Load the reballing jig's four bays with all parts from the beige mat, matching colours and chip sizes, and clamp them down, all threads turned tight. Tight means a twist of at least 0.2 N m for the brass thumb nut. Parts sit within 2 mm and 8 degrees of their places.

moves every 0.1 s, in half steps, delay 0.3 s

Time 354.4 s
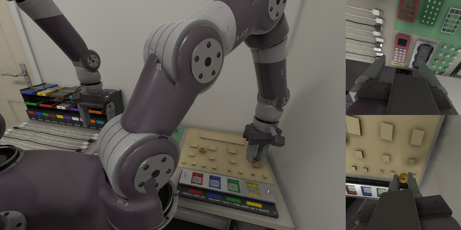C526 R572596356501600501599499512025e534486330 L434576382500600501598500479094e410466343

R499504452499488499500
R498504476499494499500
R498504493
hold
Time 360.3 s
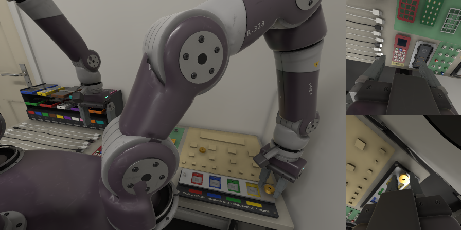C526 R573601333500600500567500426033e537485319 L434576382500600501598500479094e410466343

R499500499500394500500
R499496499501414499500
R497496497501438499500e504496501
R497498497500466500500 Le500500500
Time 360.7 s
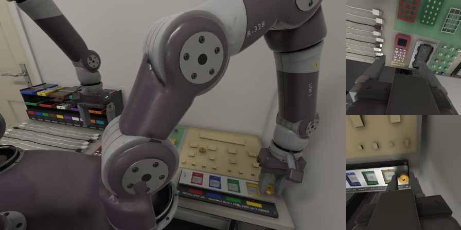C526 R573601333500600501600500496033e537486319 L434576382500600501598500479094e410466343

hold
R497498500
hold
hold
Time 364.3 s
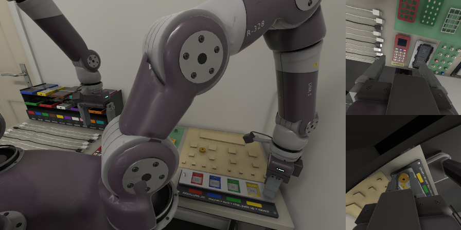C526 R573601333501600500456500410033e537486319 L434576382500600501598500479094e410466343

R496498499501392499500
R497496497501390499500
R499498499500390500500e506498503
R499498499500392500500 Le500500500
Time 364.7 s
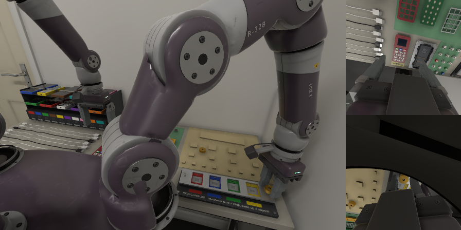C526 R573601333501600501542501409033e537485319 L434576382500600501598500479094e410466343

R497498500500392500500
R497498500501392499500
R499496499501396499500e504496501
R497498497500414500500 Le500500500
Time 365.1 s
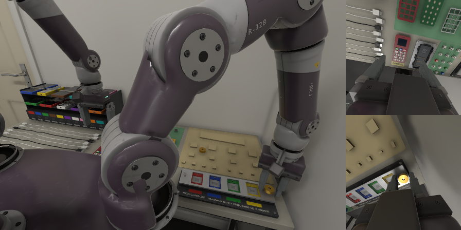C526 R573601333500600501590500457033e538485319 L434576382500600501598500479094e410466343

R499498499499440499481
R499498499499488499500
R497496500500534500500
R497496500501572499500
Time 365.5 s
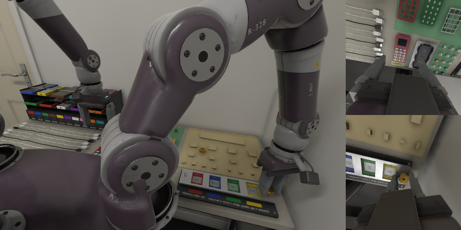C526 R573601333500600500597500524033e538485319 L434576382500600501598500479094e410466343

R497496500500596500500e503496500
R497496500500608500500 Le501500501
R497496500500610500500
R497496500500608500500
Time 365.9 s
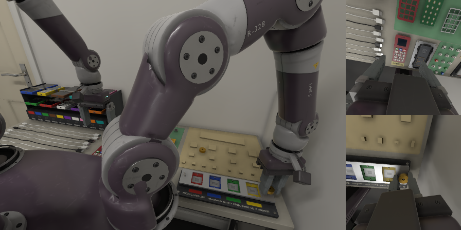C526 R573601333501600500600499494026e537486319 L434576382500600501598500479094e409466343

R497496500500608500500
R497496500500608500500
R497496500500608500500
R497496500500608500500
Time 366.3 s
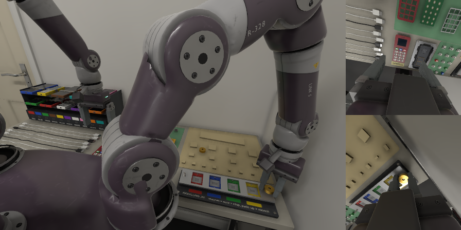C526 R573601333501600500566500424025e537486319 L434576382500600501598500479094e409466343

R497496500500608500500
R497496500500608500500e507496501 Le499500501
R497496500500610500500
R497496500499608501500
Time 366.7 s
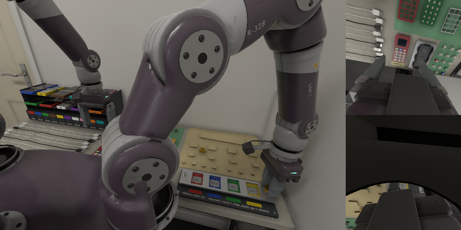C526 R573601333501600501493501400025e537486319 L434576382500600501598500479094e409466343

R497496500499608501500
R497496500500608500500
R497496500500606500500
R497496500500588500500
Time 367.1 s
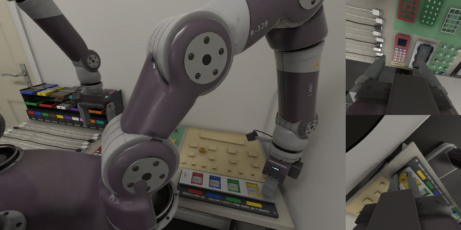C526 R573601333501600500424501435026e538485319 L434576382500600501598500479094e410466343

R497496500500560500510
R497496500500512500507
R499496499500466500500
R499498499500428500500
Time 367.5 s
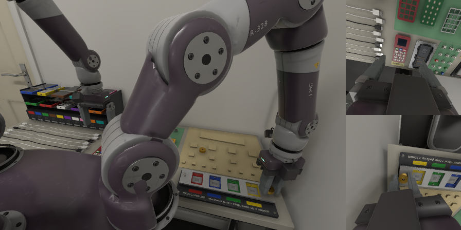C526 R573601333501600500400501498025e538485319 L434576382500600501598500479094e410466343

R499500499500404500500
R499500499500392500500
R496498499501392501500
R496496499501392501500
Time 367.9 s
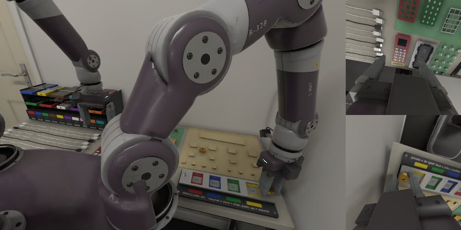C526 R573601333501600500405501468032e538485319 L434576382500600501598500479094e410466343

R499498499501392499500
R499498499501392499500
R499498499500392500500
R499496499500390500500
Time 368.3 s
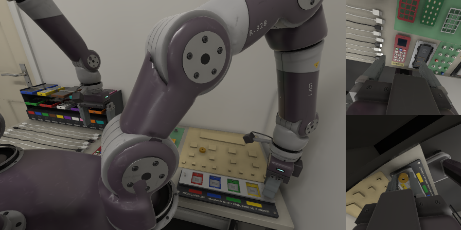C526 R573601333500600500456500410032e538485319 L434576382500600501598500479094e410466343

R499498499500392500500
R499498499501392499500
R497498500501392499500
R497496500500392500500
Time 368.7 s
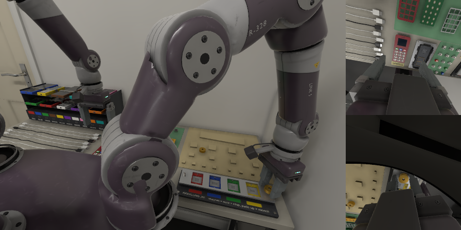C526 R573601333500600500533500406032e538485319 L434576382500600501598500479094e410466343

R499496499500392500500
R499498499500392500500
R499498499501396499500
R497498500501414499500
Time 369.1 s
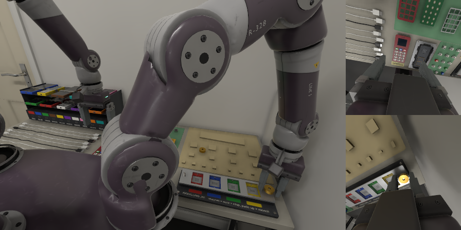C526 R573601333500600500590500457032e538485319 L434576382500600501598500479094e410466343

R496498499500436500500
R497498497500464500500
R499498499
hold
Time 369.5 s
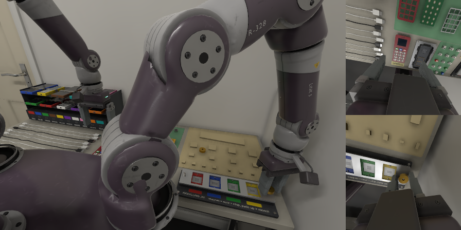C526 R573601333500600501597499524032e538485319 L434576382500600501598500479094e410466343

hold
R499498499500522500482
R499498499500548500500
R499498499499576499500
